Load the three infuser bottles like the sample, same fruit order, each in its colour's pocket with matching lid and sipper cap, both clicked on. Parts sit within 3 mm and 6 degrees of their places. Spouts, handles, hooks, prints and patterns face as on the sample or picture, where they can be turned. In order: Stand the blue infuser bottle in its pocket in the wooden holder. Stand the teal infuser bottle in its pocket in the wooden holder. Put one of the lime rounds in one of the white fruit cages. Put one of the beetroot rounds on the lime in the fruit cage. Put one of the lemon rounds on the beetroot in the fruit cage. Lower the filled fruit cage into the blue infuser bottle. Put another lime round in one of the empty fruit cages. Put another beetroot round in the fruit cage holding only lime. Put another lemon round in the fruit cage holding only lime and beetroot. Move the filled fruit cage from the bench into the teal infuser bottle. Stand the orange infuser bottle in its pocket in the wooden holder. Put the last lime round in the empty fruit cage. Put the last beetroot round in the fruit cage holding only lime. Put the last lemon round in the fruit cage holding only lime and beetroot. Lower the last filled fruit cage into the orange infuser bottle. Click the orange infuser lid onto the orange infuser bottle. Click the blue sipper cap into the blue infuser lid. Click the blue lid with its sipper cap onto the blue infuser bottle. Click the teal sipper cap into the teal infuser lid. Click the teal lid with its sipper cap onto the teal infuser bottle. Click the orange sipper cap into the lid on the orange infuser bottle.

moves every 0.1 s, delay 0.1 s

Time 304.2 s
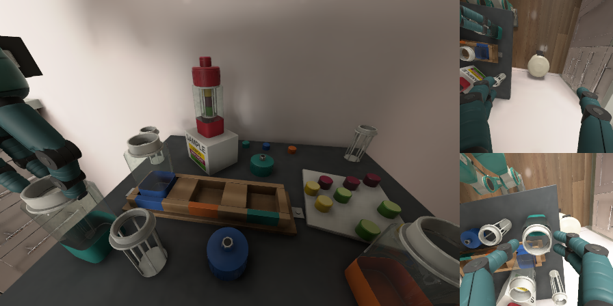C533 R453529282501600500404501528055t500464645i512535646m488535646e526469277 L403485316501600500400501506126t500575645i512426647m488426647e374446249 E504533

R500501500t500505500
Rt500505500i500495500m500495500
Rt500505500i500495500m500495500
Rt500505500i500495500m500495500
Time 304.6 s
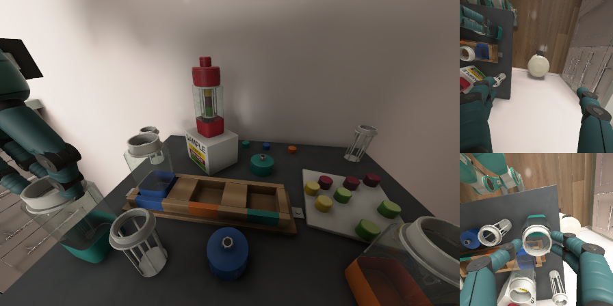C533 R453530282501600500404501528044t500469645i512530646m488530646e526469277 L403485316501600500400501506126t500575645i512426647m488426647e374446249 E504533

Rt500504499i500498499m500498499
Rt500513497i500491498m500491498
R500499500t500521493i500484496m500484496
R501494500t500524491i500482495m500482495
R502487501t500524491i500481494m500480494
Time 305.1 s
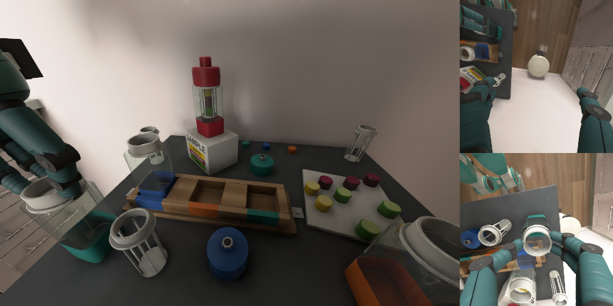C533 R453529282501600500404501528040t500472645i512528646m488528646e526469277 L403485316501600500400501506126t500575645i512426647m488426647e374446249 E504533

R504476501
R507465502
R508455502500499500500e507473503
R510450503e508469502
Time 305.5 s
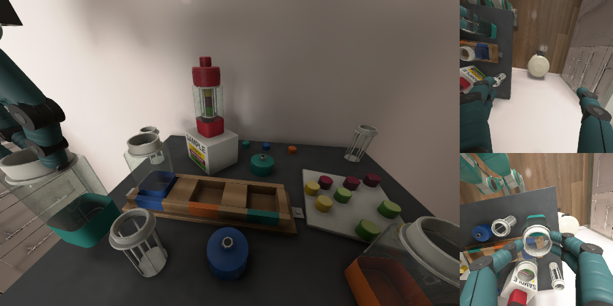C533 R455517282500600500404500528039t500472645i512528646m488528646e528464278 L403485316501600500400501506126t500575645i512426647m488426647e374446249 E504533

R516451504500498499500
R524457505
R536473508499499500500
R546492511499498500500
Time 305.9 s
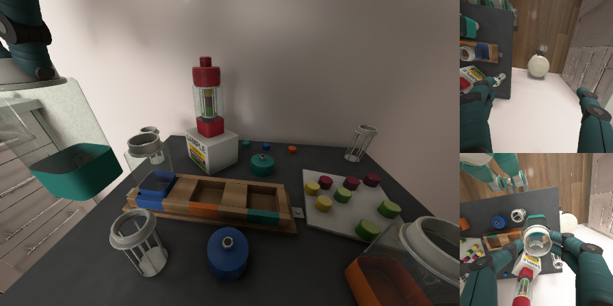C533 R463497284501600500403500525039t500472645i512528646m488528646e534452280 L403485316501600500400501506126t500575645i512426647m488426647e374446250 E504533

R550506513
R550513512500499500500
R549516511500498500500e549511505
R549516511500498499500e549510501
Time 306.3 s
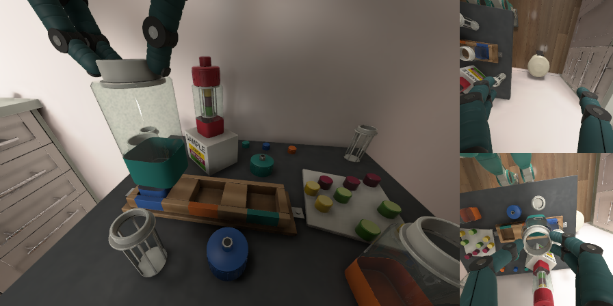C533 R485501289500600500403500523039t500472645i512528646m488528646e555455284 L403485316501600500400501506126t500575645i512426647m488426647e374446249 E504533

R549516511500498499500e547511498
R548516511e546512494
R547518510499499500500e544513492
R543519510500499500500e541512490
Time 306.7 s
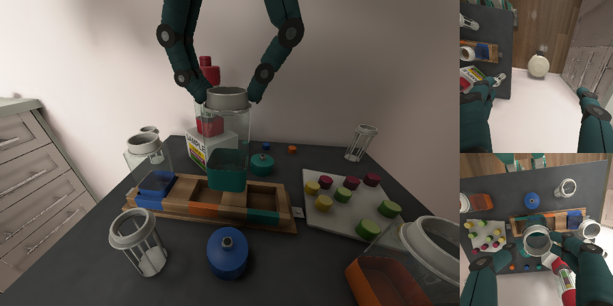C533 R506508294500600500402500520039t500472645i512528646m488528646e576460284 L403484316501600500400501506126t500575645i512426647m488426647e374446250 E504533

R532521507500499499500
R520518505500499499500
R509514502
R503509501
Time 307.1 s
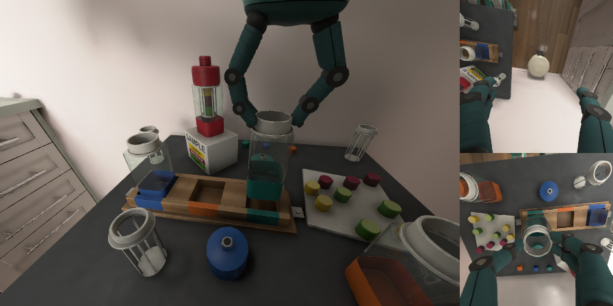C533 R519516297501600500402501519039t500472645i512528646m488528646e589465280 L403484316501600500400501506126t500575645i512426647m488426647e374446249 E504533

R500504500
R500502500
hold
hold
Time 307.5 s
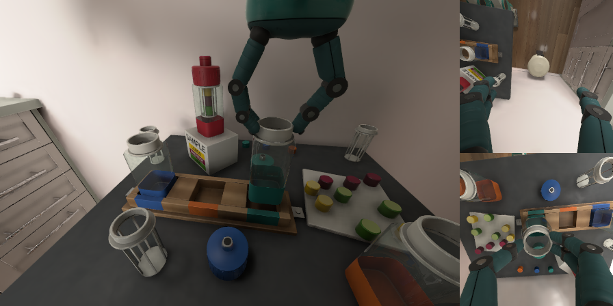C533 R519518297501600500402501519039t500472645i512528646m488528646e590467280 L403484316501600500400501506126t500575645i512426647m488426647e374446250 E504533

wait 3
R499502501
R498505502
R499507501
R499508500
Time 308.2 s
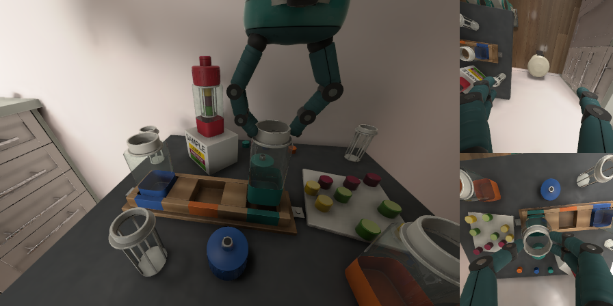C533 R519519297501600500402501519039t500472645i512528646m488528646e590468280 L403485316501600500400501506126t500575645i512426647m488426647e374446250 E504533

R500508500
R500506500
R500503500
R500501500
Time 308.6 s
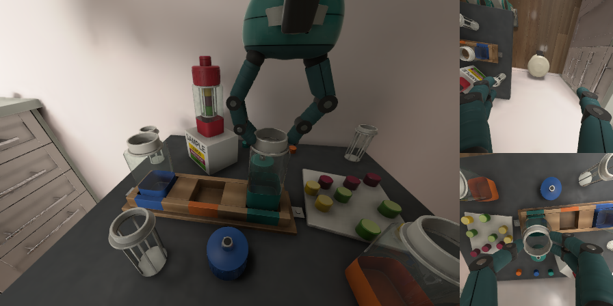C533 R518522297501600500402501519039t500472645i512528646m488528646e590469280 L403484316501600500400501506126t500575645i512426647m488426647e374446250 E504533

hold
hold
R501505500500500501500
R501509499
R501510499501500501500
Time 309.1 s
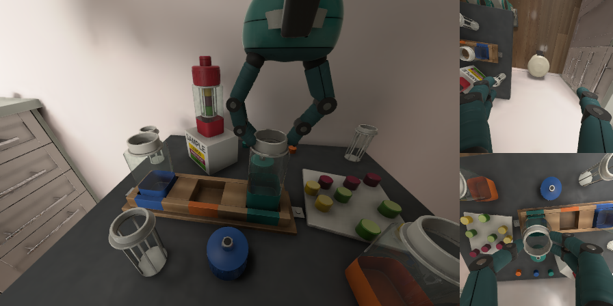C533 R519523297501600500402501519039t500472645i512528646m488528646e590470279 L403484316501600500400501506126t500575645i512426647m488426647e374446250 E504533

R501508500t500518494i500485496m500485496
Rt500506499i500495499m500495499
Rt500499500i500501500m500501500
R500499500t500498500i500502500m500502500
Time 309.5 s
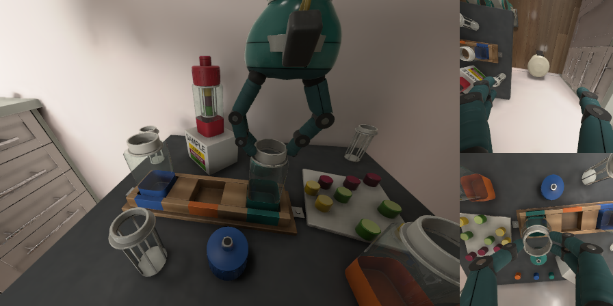C533 R519527297500600501402500519040t500472645i512528646m488528646e591472279 L403484316501600500400501506126t500575645i512426647m488426647e374446250 E504533

Rt500497500i500503500m500503500
Rt500497500i500504500m500504500
Rt500494500i500505500m500505500
Rt500495500
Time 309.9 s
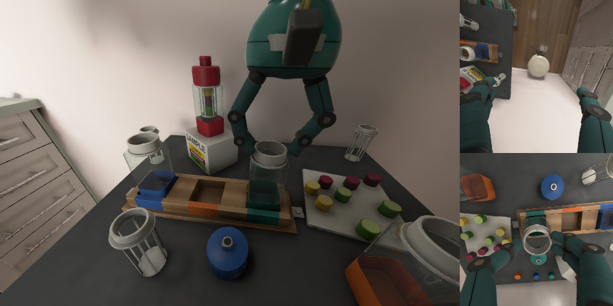C533 R519526297500600501402500519046t500468645i512531646m488532646e591472279 L403484316501600500400501506126t500575645i512426647m488426647e374446250 E504533

hold
R500496500
R500490500t500502500i500499500m500499500
R505482499500499500500t500510500i500490500m500490500
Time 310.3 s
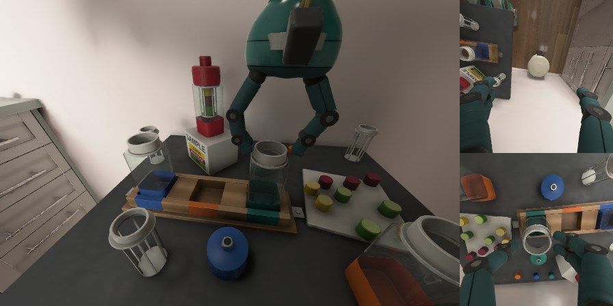C533 R519526297500600501402500519054t500464645i512535646m488535646e591472279 L403485316501600500400501506126t500575645i512426647m488426647e374446250 E504533

R512474499500498500500t500504500i500497500m500497500
R525482498500497500500t500501500i500499500m500499500
R540499497500496500500t500505500i500495500m500495500
R548513496499495500500t500505500i500495500m500495500
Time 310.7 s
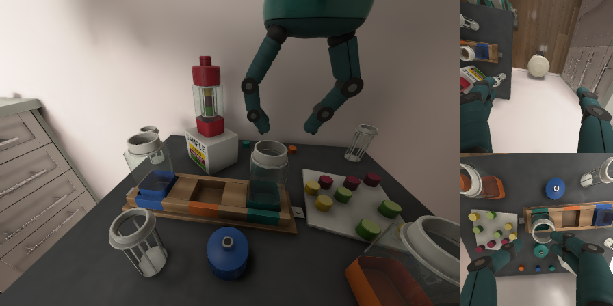C533 R525517296500600501401500516045t500469645i512530646m488531647e596467277 L403484316501600500400501506126t500575645i512426647m488426647e374446249 E504533

R549519497499495500500
R547522497500495499500t500503500
R546522496500495499500t500513496i500490498m500490498e534501470
R547522496500495499500t500502500i500499500m500499500
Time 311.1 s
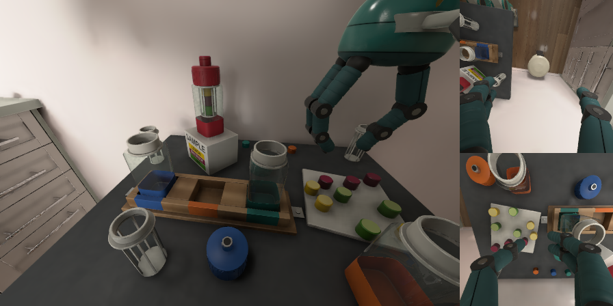C533 R545525295500600500400500509035t500474645i512526646m488526646e613470265 L403484316501600500400501506126t500575645i512426647m488426647e374446250 E504533

R546522497500495500500t500498500m500499500
R544525497500496500500t500494502i500503501
R540527497500496499500
R529527497500496499500
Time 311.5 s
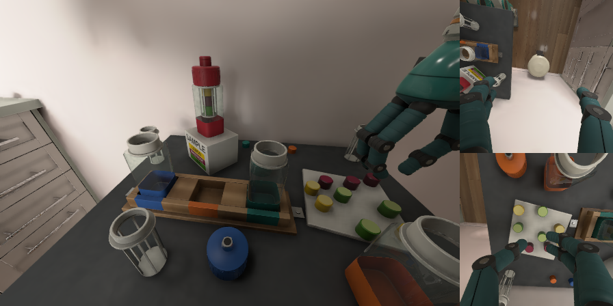C533 R565535293500600500400500502031t500476645i512524646m488523646e627470251 L403485316501600500400501506126t500575645i512426647m488426647e374446250 E504533

R517524498500497500500
R508518500
R503512500
R500506500
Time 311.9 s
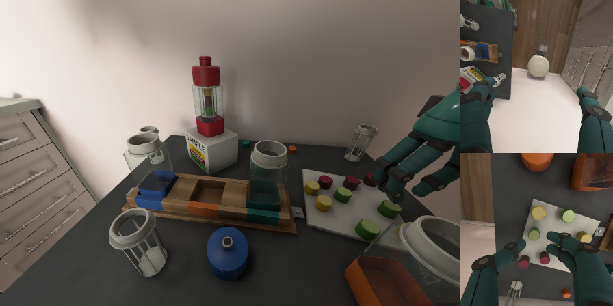C533 R574545292500600500400500498032t500475646i512524647m488523646e630473245 L403485316501600500400501506126t500575645i512426647m488426647e374446250 E504533

hold
hold
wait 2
R501504501
R502509502
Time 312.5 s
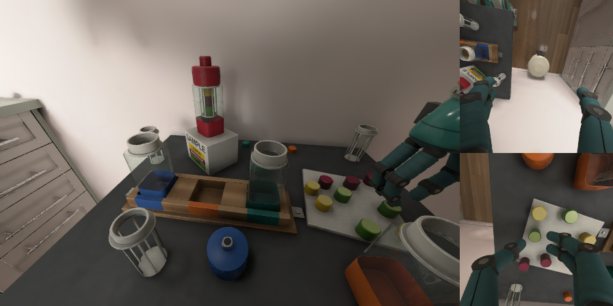C533 R575547292500600500400500498032t500475646i512524647m488523646e630474245 L403485316501600500400501506126t500575645i512426647m488426647e374446250 E504533

R502514501
R502516500t500504500i500496500m500497500
R501514500t500505500i500495500m500496500
R500509500t500505500i500495500
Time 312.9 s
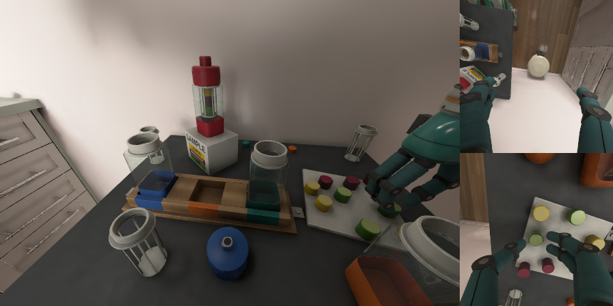C533 R575552293500600500400500498031t500475646i512524647m488523646e630477246 L403485316501600500400501506126t500575645i512426647m488426647e374446250 E504533

Rt500505500i500495500m500496500
R500501500t500505500i500495500m500496500
Rt500505500i500495500m500496500
Rt500501500i500499500m500501500
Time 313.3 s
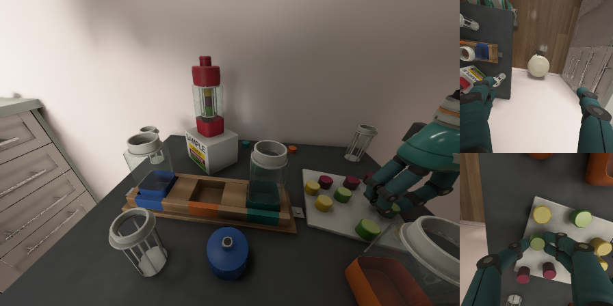C533 R575554293500600500400500498020t500481646i512518647m488519646e630478246 L403485316501600500400501506126t500575645i512426647m488426647e374446250 E504533

Rt500504498i500498499m500498499
Rt500506497i500496498m500496498
Rm500496499
Ri500495498m500495499
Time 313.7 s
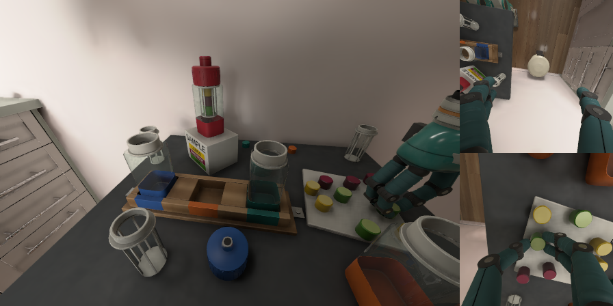C533 R575554293500600500400500498018t500483645i512517647m488518646e630478246 L403485316501600500400501506126t500575645i512426647m488426647e374446250 E504533

R500499500t500505499
R501495502
R502490505i500496499m500496499
R504483513
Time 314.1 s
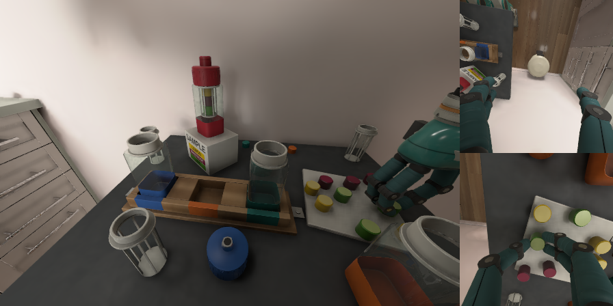C533 R576553293500600500400500498018t500483646i512517646m488518646e630477246 L403485316501600500400501506126t500575645i512426647m488426647e374446250 E504533

R507478522
R510475531
R513475538500500499500
R514475541
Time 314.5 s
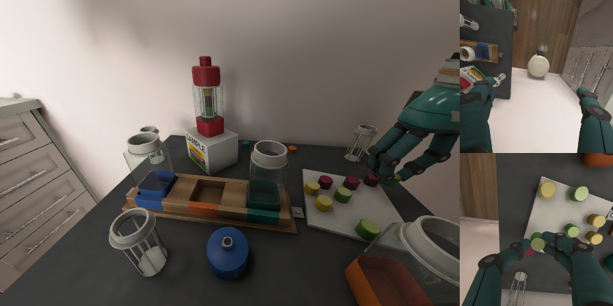C533 R579543304500600500400500498018t500483646i512517646m488518646e628474248 L403485316501600500400501506126t500575645i512426647m488426647e374446250 E504533

R514475542e486490519
R514476542
R514476542
R514479541
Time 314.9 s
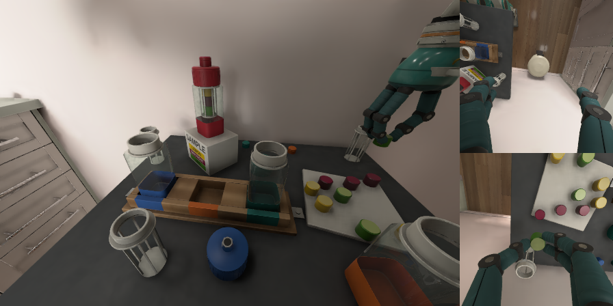C533 R585533322500600500400500498018t500483646i512517646m488518646e622470256 L403485316501600500400501506126t500575645i512426647m488426647e374446249 E504533

R513482539500500499500
R510491531
R507500521
R505506511
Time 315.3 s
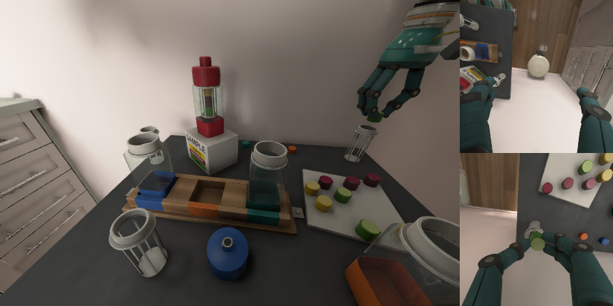C533 R590527337500600499400500497018t500483646i512517646m488518646e613469266 L403485316501600500400501506126t500575645i512426647m488426647e374446249 E504533

R502507504
hold
hold
hold
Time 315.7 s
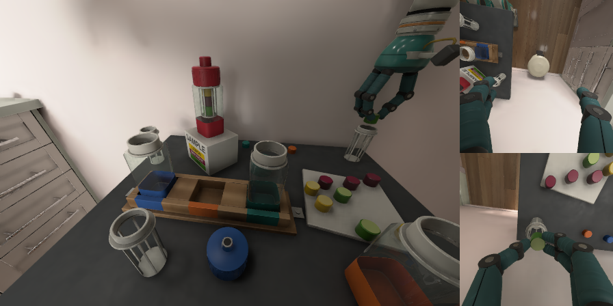C533 R591529339501600500400501498018t500483646i512517646m488518646e611470268 L403485316501600500400501506126t500575645i512426647m488426647e374446250 E504533

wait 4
R501503499
R502505499
R502507499
R501508500
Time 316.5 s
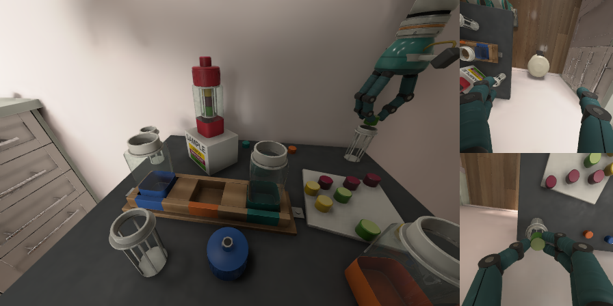C533 R591530339501600500400501498018t500483646i512517646m488518646e611471267 L403485316501600500400501506126t500575645i512426647m488426647e374446250 E504533

R500508500
R500506500t500504498i500497499m500497499
Rt500501500i500499500m500499500
R500500500t500499500i500501500m500501500
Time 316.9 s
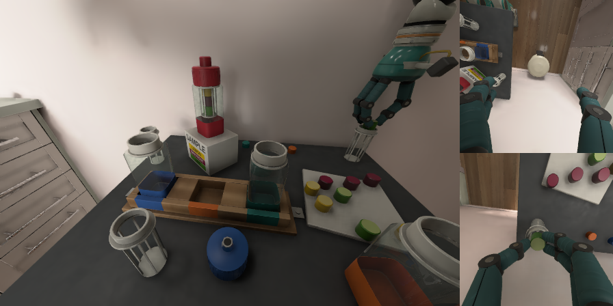C533 R592533339501600500400501498018t500483646i512517646m488518646e611472267 L403485316501600500400501506126t500575645i512426647m488426647e374446249 E504533

Rt500498500i500502500m500502500
Rt500497500i500504500m500504500
Rt500496500i500505500m500505500
Rt500494500i500505500
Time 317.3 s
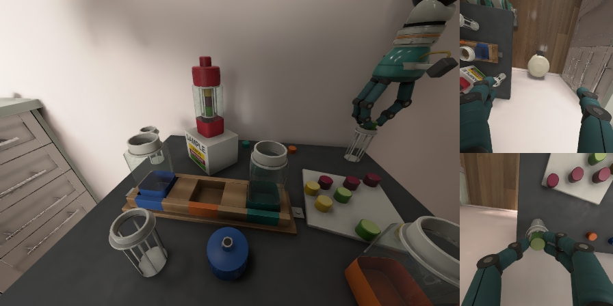C533 R592533339501600500400501498022t500480646i512519647m488520646e611472267 L403485316501600500400501506126t500575645i512426647m488426647e374446250 E504533

Rt500496500
hold
hold
R499495499
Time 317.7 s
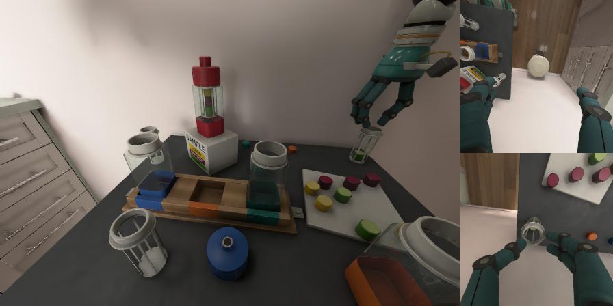C533 R592533339501600500400501498032t500475646i512523647m488524647e611472267 L403485316501600500400501506126t500575645i512426647m488426647e374446250 E504533

R499490496
R497491490500504500500
R495496484500509500500
R494502481500514501500e513497489
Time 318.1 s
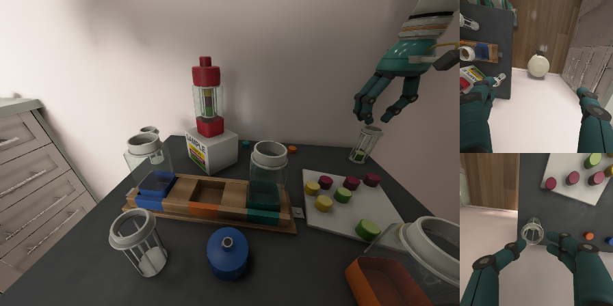C533 R591530337501600500400501500032t500475646i512524647m488524647e613471266 L403485316501600500400501506126t500575645i512426647m488426647e374446249 E504533

R494505482500517501500
R494507483500518500500
R494509483500518500500
R494510483500518500500
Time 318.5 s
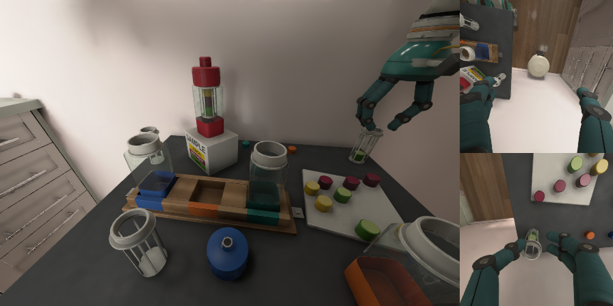C533 R586533329501600500403501524032t500475646i512524647m488524647e615472262 L401486318501600500400501507126t500575645i512426647m488426647e371448252 E504533

R494510484500518501500
R495510484500518501500
R495510484500518500500
R494511484500518500500
